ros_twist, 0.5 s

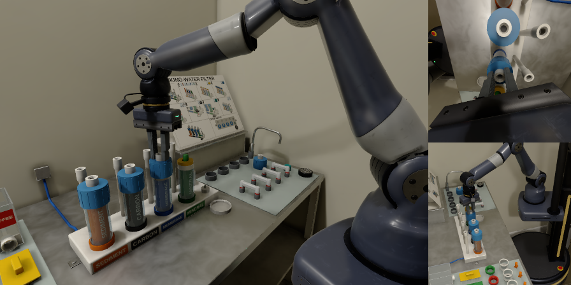R 476 329 201, 0 0 -100, 79 62 0, 23. Base. Camera -82 498 418, 82 -49 -31, -51 -86 1

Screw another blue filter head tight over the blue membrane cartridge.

twist: {linear: {x: 0.001, y: 0.000, z: -0.001}, angular: {x: 0.00, y: -0.01, z: -2.25}}
gripper: {position: 0.000}
cmd_vel: {linear: {x: 0.000, y: 0.000}, angular: {z: 0.000}}
